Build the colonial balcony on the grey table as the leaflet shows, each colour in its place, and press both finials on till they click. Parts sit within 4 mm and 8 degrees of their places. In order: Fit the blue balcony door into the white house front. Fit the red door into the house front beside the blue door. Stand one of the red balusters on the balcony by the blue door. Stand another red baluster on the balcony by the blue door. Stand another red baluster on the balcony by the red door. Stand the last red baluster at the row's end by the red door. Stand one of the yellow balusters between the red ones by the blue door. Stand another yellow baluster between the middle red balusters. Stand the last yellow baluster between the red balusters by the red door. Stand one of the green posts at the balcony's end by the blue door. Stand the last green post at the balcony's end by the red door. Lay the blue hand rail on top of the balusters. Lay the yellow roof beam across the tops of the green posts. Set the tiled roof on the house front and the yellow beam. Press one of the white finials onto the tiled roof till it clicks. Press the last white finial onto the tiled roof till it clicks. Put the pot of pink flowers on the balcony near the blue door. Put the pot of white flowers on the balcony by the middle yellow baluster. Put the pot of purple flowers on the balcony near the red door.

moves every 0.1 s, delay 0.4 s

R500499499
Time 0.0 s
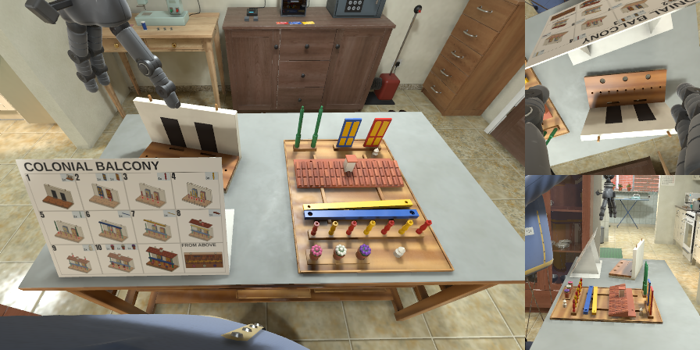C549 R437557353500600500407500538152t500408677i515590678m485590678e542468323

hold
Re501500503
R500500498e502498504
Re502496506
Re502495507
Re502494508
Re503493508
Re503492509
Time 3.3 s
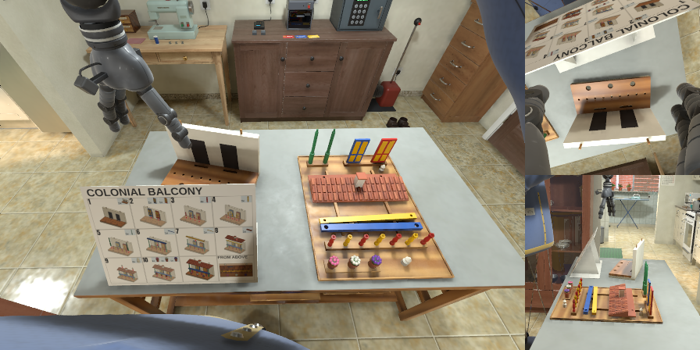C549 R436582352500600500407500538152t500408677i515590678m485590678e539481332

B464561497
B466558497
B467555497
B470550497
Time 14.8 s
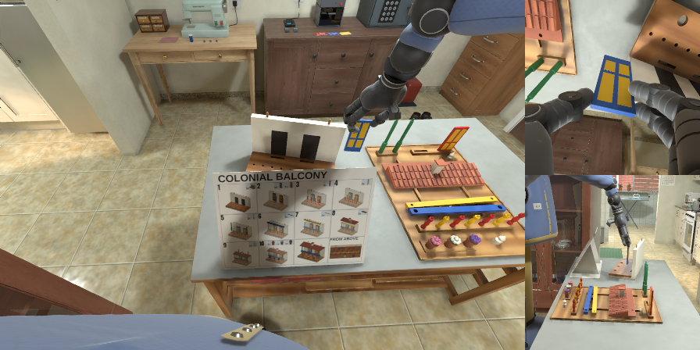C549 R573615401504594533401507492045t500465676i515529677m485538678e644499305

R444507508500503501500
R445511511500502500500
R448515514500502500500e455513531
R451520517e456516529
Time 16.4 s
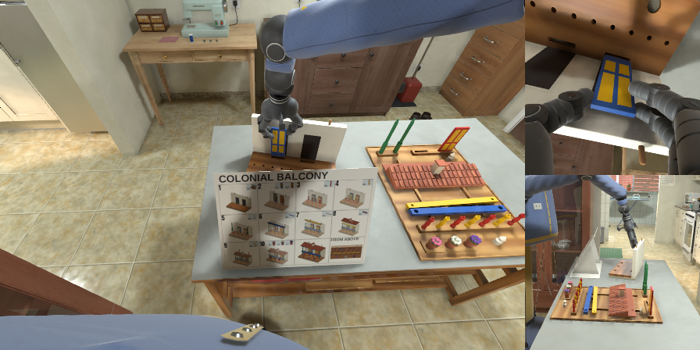C549 R514633414507594533400507501045t500465676i515529677m485538678e596511339

hold
hold
R499499499
hold
hold
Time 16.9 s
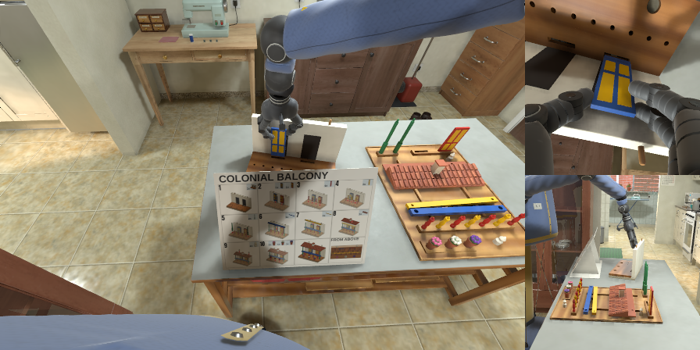C549 R514634414507594533400506501045t500465676i515529677m485538678e597511339

R499500500
R500502500500499501500
R501503501
R503503501501499501500e505503499
R501504500
R499504499
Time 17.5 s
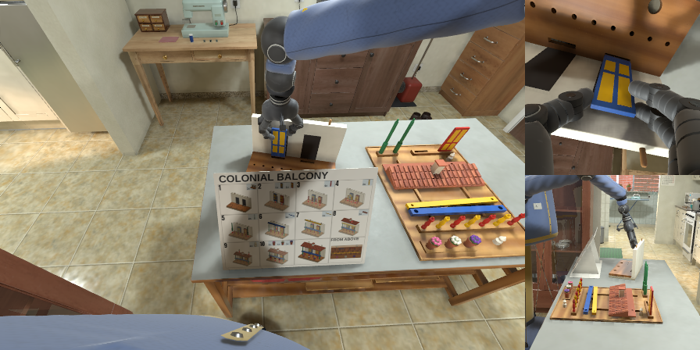C549 R514634414506594533400506501045t500465676i515529677m485538678e598512339

R498505499
R499504500
R499504500t500506499m500489498
R499504500
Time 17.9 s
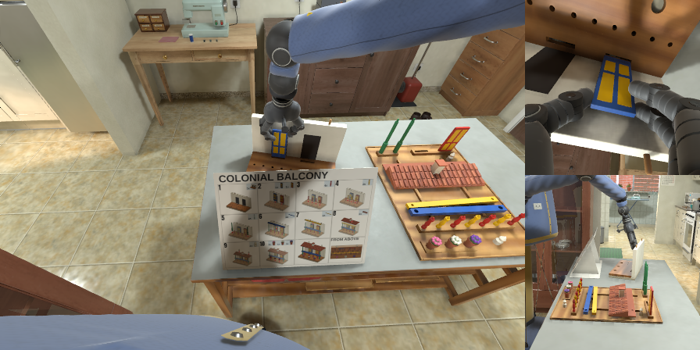C549 R515636414505594534400505500045t500465676i515529677m485538678e599513338

R499505499499500500500
R499504499498500500500
R498502499498500500500
hold
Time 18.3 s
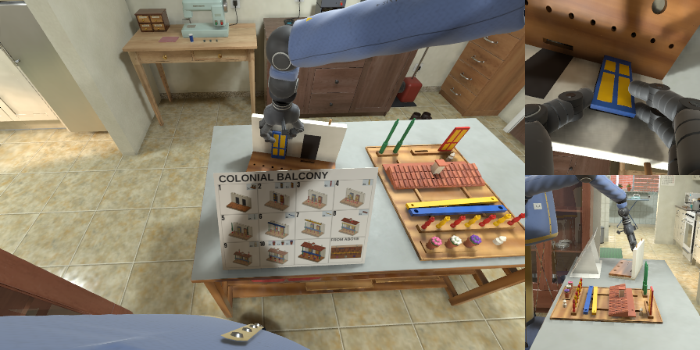C549 R515639414505594534400505500045t500465676i515529677m485537678e599514339

hold
R499499499
Rt500505499m500492498
Rt500502500m500497500
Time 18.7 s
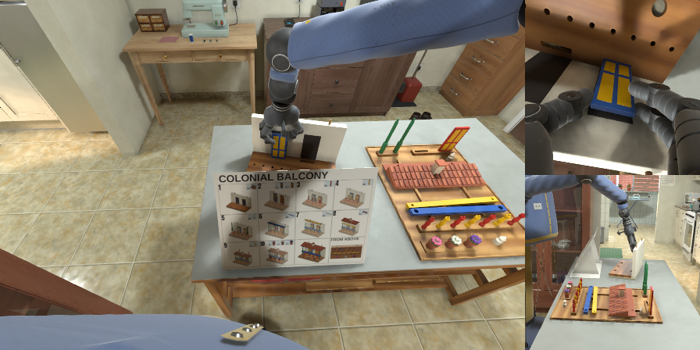C549 R515640414504595531400505500046t500465677i515529677m485537678e598515339

Rt500499500i500501500m500501500
Rt500498500i500502500m500502500
Rt500497500i500504500m500503500
Rt500496500i500505500m500504500
Rt500492500i500512501m500507500
Rm500504500
Ri500508501m500501500
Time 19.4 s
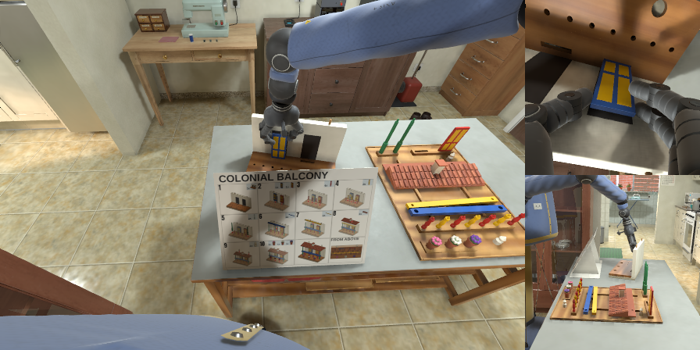C549 R515640414504595531400505500049t500463677i515530677m485539679e598515339

hold
R499497499
R499488499
R500477499
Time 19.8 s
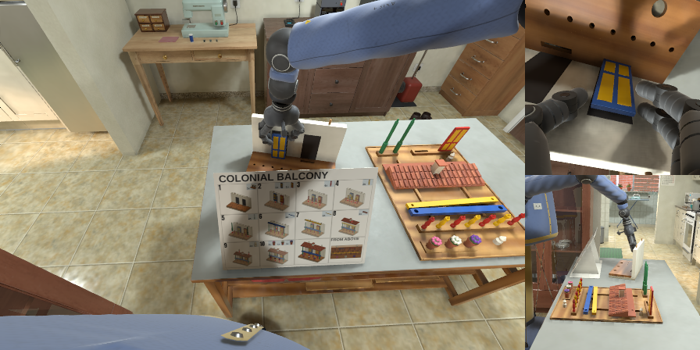C549 R515640414504595531400505500065t500456677i515541678m485545679e598515339

R506469495e509481491
R514466490e517478486
R526467483500499500500e529479481
R536472477e539482476
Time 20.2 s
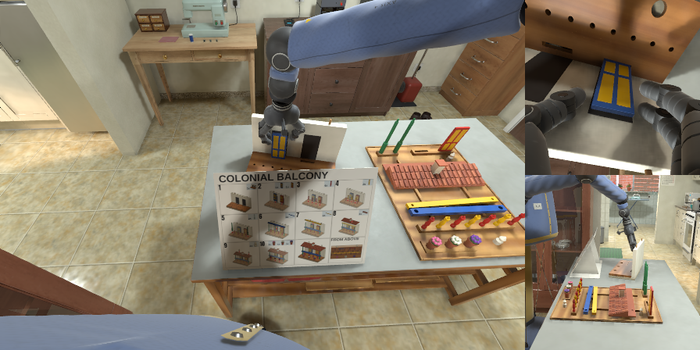C549 R515637414504595531400505500066t500455677i515543678m485544679e599513338

R545476478500499500500e544485472
R549480482499498500500e545490471
R552485489499498499500e545495471
R553489495500498499500e541498472
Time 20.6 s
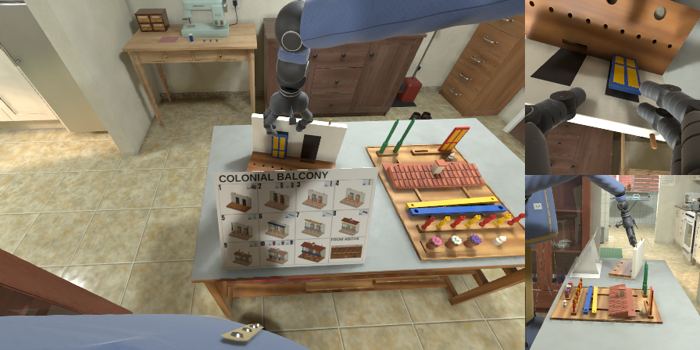C549 R524624409504595532400505499066t500455677i515543678m485544679e611503330

R554495500e539502473
R555496503499498500500e537504473
R556498506499498500500e535507474
R555499507500498499500e532508475
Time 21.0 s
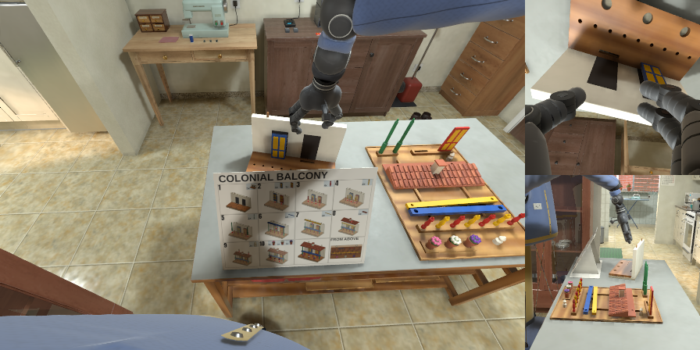C549 R545617403503595532400505496066t500455677i515543678m485544679e629499318

R554500508501498499500e529509477
R554500509501498499500e527509478
R555501509500498499500e525509479
R555502508500498499500e523511480
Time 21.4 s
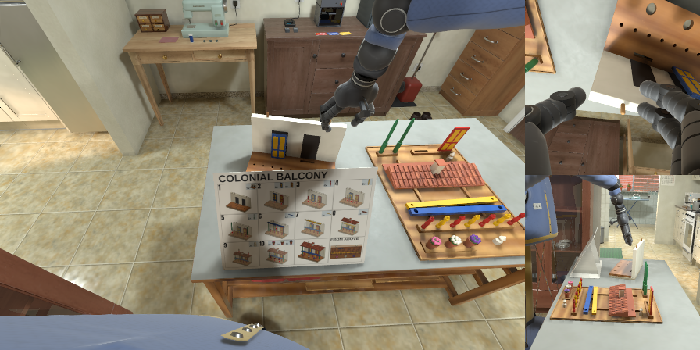C549 R568616405502595532400504493066t500455677i515543678m485544679e644501306

R554501509501498500500e521510480
R555501509501498500500e519509481
R554500508500498499500
R554501509500498499500
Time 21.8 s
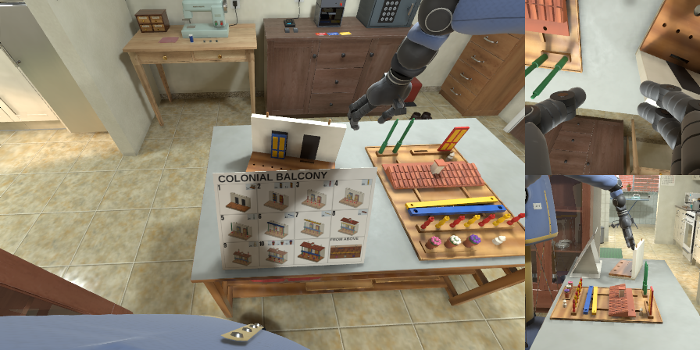C549 R592617409502595532401505490066t500455677i515543678m485544679e654504297

R554501509501498499500
R555501509501498499500e511509489
R554501508e508507492
R555500509501498499500e507508494
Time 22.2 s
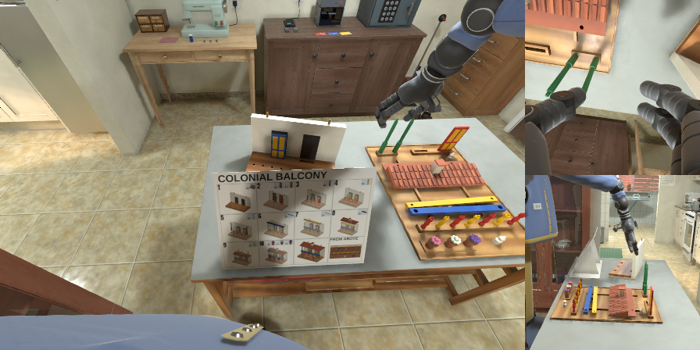C549 R615618413501595532401505486066t500455677i515543678m485544679e661507290

R554500509e506509497
R554501508501498499500e504510500
R554502509501498499500e502511503
R553503509501498499500e500512507
